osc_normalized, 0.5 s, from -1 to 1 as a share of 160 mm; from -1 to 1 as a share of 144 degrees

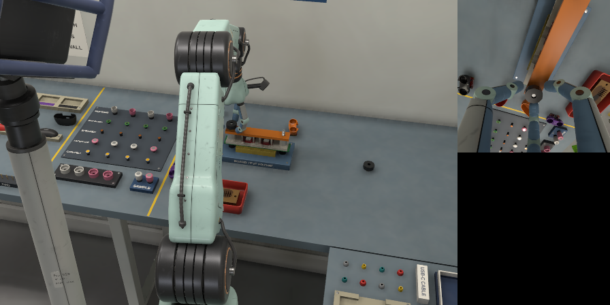R 543 -132 100, 0 0 -100, -89 46 0, 39, tips 0 -28 146, 24 14 146, -24 14 146. Base. Camera -628 -8 1002, 76 -7 -65, -12 -99 -2

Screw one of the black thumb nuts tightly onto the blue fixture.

[-0.001, 0.001, -0.003, 0.000, 0.000, -0.035, 0.86, 0.000, 0.116, -0.029, -0.125, -0.073, -0.043, 0.121, -0.070, -0.047, 0.000, 0.000, 0.000]
